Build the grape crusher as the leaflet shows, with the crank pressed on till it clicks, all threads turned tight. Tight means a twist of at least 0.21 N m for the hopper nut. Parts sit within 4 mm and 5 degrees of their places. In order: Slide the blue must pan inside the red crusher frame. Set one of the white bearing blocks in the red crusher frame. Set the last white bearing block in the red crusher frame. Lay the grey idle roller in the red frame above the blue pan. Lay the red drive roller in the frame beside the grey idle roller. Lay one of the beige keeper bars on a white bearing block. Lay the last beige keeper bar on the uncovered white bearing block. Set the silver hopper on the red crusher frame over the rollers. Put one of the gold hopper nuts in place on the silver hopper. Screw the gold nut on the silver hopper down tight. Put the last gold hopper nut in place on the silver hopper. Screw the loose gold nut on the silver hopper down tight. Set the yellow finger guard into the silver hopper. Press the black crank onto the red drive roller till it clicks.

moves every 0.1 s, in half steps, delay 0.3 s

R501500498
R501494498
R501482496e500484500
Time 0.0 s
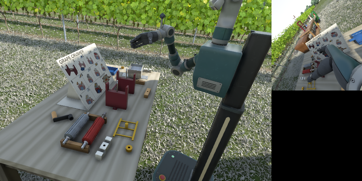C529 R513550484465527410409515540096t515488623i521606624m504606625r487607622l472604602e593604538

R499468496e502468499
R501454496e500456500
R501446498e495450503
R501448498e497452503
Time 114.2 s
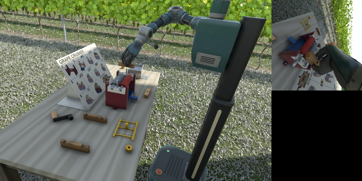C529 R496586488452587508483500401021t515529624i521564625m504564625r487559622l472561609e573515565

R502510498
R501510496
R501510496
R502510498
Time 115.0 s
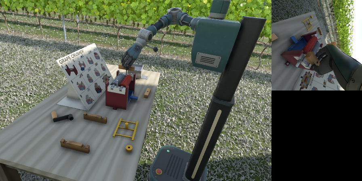C529 R496591488452588509483501401021t515529624i521564625m504564625r487559622l472561609e572518565

R502510498e498506498
R502510498
R501510496
R501510496
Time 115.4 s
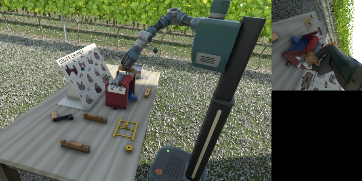C529 R496593488452588509483501401021t515529624i521564625m504564625r487559622l472561609e571518564

R501510496
R501510496
R501510496
R501510496
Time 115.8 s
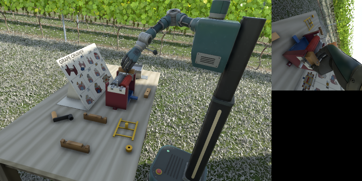C529 R496595488452588509483501401021t515529624i521564625m504564625r487559622l472561609e571520564

R502510498
R502512498
R502510498
hold
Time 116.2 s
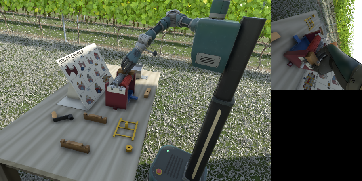C529 R496598488452587509483501401021t515529624i521564625m504564625r487559622l472561609e570521564

hold
R501502496t499518495i500489497m500495498r500496498
Rt499508498i500495499m500498499r500498499
Rt500499500i500501500m500501500r500501500
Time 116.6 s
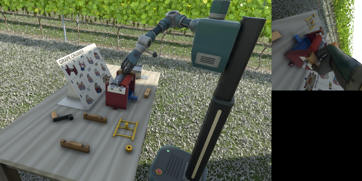C529 R496599488452587509483501401021t515529624i521564625m504564625r487559622l472561609e570522564

Rl500501500
R501498496t500499500i500502500m500502500r500503500l500502500
R501492496t500499500i500503500m500502500r500503500l500503500
R507470494t500497500i500505500m500504500r500504500l500505500
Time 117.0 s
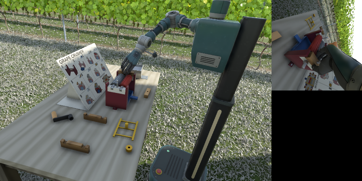C529 R496599488452587509483501401024t515527624i521565626m504565625r487560622l472561609e570522564

R513446495500498500500t500491500i500510500m500509500r500514500l500511500
R515434495500490500500t500492500m500509500r500514500l500512500
R518440496500478500500l500511500
R529472494500468500500
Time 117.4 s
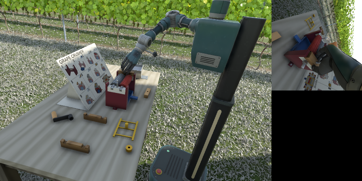C529 R497595488452587508484501401030t515524624i521569625m504569625r487564622l473566610e572519565

R546506495500464498500
R564526493502462498500e528544517
R576532491502462498500e535540519
R581536487500462498500
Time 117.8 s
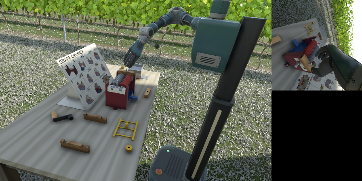C529 R502586487452588500501501400044t515517624i521576626m504576625r487577622l473578610e577520568

R581538487500462498500
R576538491502460498500e524532509
R568534492502460498500e518524507
R555530497502462498500e511526502
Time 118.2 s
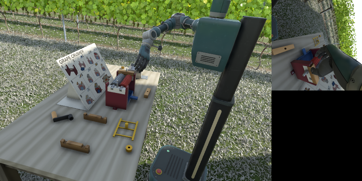C529 R518593485455588487528500404045t515517624i521576626m504576625r487577622l473579610e584528571

R543528499500462498500e502520500
R529526502500462500500e491520494
R519522502502462500500
R507520505502462498500
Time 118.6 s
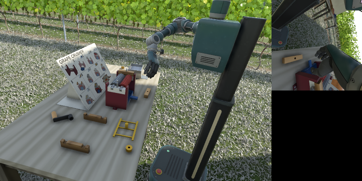C529 R531600484461589476554501416045t515517624i521576626m504576625r487577622l473579610e587533571

R500520508502462498500
R496520509502462498500
R495522507502462500500e461510481
R495526505502466500500e461506481
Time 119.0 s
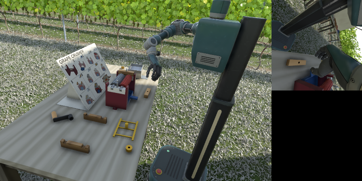C529 R535605485470589466576500435045t515517624i521576626m504576625r487577622l473579610e582537569

R495528505502470500500
R498532502502474500500
R500534498502478500500
R500530498502484500500
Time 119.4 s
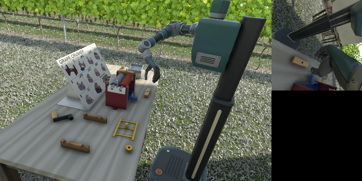C529 R534610487481590460590500457045t515517624i521576626m504576625r487577622l473579610e574539565

R500520498502490500500
R502510498
R502502498500498500500
R502500498
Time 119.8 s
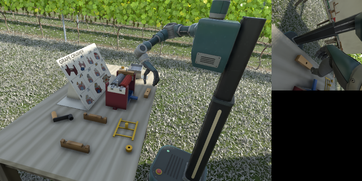C529 R534617488487590458596500471045t515517624i521576626m504576625r487577622l473579610e570543562

hold
hold
hold
R499520494
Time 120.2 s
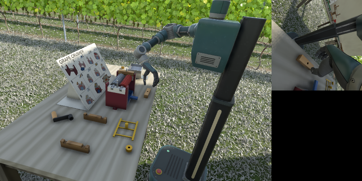C529 R534618488488590458596500472045t515517624i521576626m504576625r487577622l473579610e569543562

R496542491e487520486
R494552491502498500500
R496548491
R498538492
R501528494
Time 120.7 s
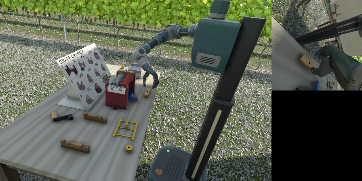C529 R533623487488590458596500473045t515517624i521576626m504576625r487577622l473579610e567546560

R499514496
hold
R502500498
hold
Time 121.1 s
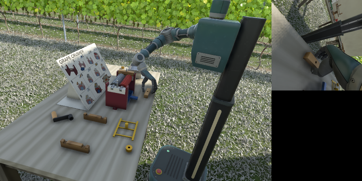C529 R533631485488590458596500473045t515517624i521576626m504576625r487577622l473579610e566550558

Rt500503500i500497500m500497500r500497500l500499500
Rt500509500i500491500m500492500r500491500l500493500
Rt500512500i500487500m500488500r500487500l500490500
Rt500511500i500487500m500488500r500487500l500490500
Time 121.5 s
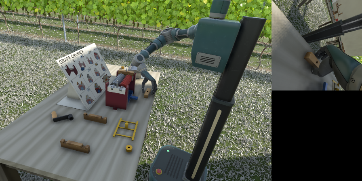C529 R533631485488590458596500473044t515517624i521576626m504576625r487577622l473579610e566551558

Rt500510500i500494500m500495500r500494500l500490500
Rt500499500i500498499m501500500r500495499l500494500
Rt501508498i500494498m500499499l500495500
Rt502517494i500489496m500495497
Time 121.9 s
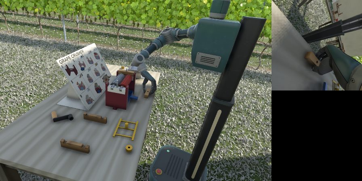C529 R533631485488590458596500473023t515527625i521564626m504565626r487563622l473568610e566550558

Rt502523492i499488496m500494497r500499500
Ri499487496
Rt501522493i499485496m501493498r500497500l500498500
hold
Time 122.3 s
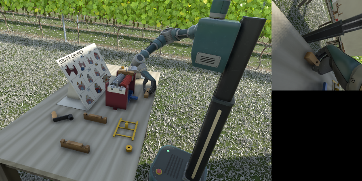C529 R533631485488590458596500473021t516528624i521564626m504564625r487560621l473561610e566550558

hold
R501474494500504500500
R501448485500508500500r501496499e505470513
R503440473500520500500e510466516
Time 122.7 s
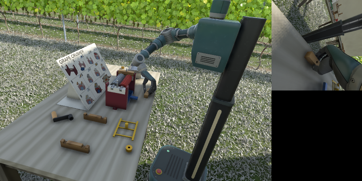C529 R533631485488590458596500473021t516528624i521564626m504564625r487560622l473560610e566550558

R506446460500530500500
R506450452500534500500
R506452450500536500500
R502454449500536500500
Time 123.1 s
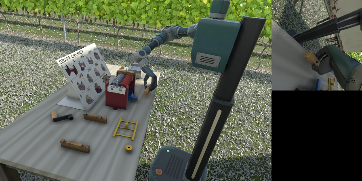C529 R533620481483590460592500460021t516528624i521564626m505564625r487559622l473559610e568545561

R495454448500536500500e496476503
R489454445500536500500e485466497
R480454443500536500500
R469456441500536500500
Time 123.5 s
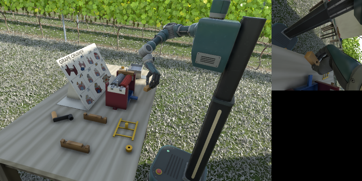C529 R533610470473590466578500438021t516528624i521564626m505564625r487559622l473559610e569540562

R462458443500538500500
R459460449500538500500e462454473
R460462453498536500500e463446471
R461464459498536502500
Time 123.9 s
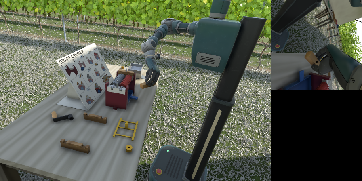C529 R527601459465590475559500419021t516528624i521564626m505564625r487559622l473559610e562532558

R460466463500538502500
R460468465500538500500
R458468466500536500500
R455470468500536500500
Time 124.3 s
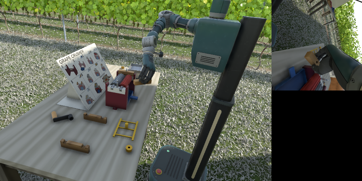C529 R518594451459590485535501406021t516528624i521564626m505564625r487559622l473559610e553519551

R451470471500538500500
R444470475500538500500
R434470479498536500500
R428476486498532500500
